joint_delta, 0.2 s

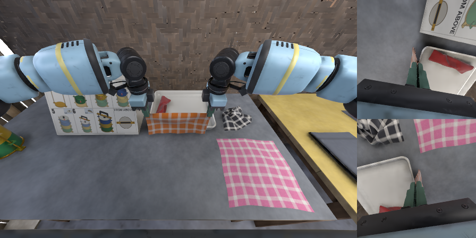R joints 130 28 -101 89 96 -83 -30, 565 -131 962, 9 0 -100, -100 0 -9, 2. L joints 130 29 -101 90 96 -83 -29, 562 134 964, 9 0 -100, 100 0 9, 2. Torso joints 398. Base. Head 0 46. Camera 198 0 1304, 70 0 -72, 0 -100 0

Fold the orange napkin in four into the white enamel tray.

R500500500500500500500503 L500500500500500500500503
